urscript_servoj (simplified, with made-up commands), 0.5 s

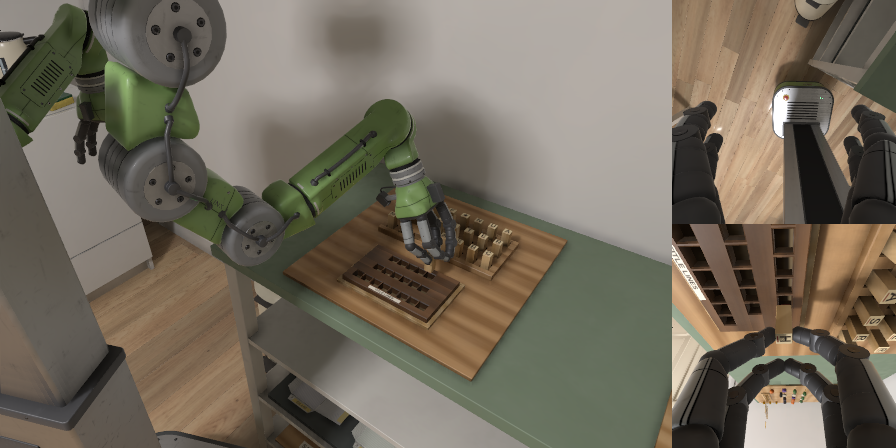R joints 37 -15 42 83 106 127 115, 320 -524 90, -21 -44 -87, 91 -42 0, 12, tips 18 -13 147, 18 14 146, -18 6 146, -18 -6 146. L joints -10 -56 95 79 108 162 -152, 359 148 192, 0 0 -100, 0 -100 0, 126, tips 18 74 147, 18 -74 147, -18 -74 147, -18 74 147. Torso joints 792. Base. Camera -405 -518 665, 79 21 -58, 24 -97 -2
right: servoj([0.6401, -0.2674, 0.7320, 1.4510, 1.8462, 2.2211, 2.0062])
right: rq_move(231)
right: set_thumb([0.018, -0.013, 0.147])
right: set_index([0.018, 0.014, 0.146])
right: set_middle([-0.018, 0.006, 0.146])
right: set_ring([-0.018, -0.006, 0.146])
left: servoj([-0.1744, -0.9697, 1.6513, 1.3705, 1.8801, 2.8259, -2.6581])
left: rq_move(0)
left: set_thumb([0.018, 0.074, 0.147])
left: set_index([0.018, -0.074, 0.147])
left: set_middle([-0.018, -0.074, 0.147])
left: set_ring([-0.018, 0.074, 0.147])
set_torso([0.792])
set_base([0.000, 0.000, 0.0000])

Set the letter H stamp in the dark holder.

right: servoj([0.6422, -0.2584, 0.7045, 1.4483, 1.8685, 2.1882, 2.0365])
right: rq_move(255)
right: set_thumb([0.018, -0.007, 0.145])
right: set_index([0.018, 0.006, 0.144])
right: set_middle([-0.018, -0.001, 0.143])
right: set_ring([-0.018, 0.001, 0.143])
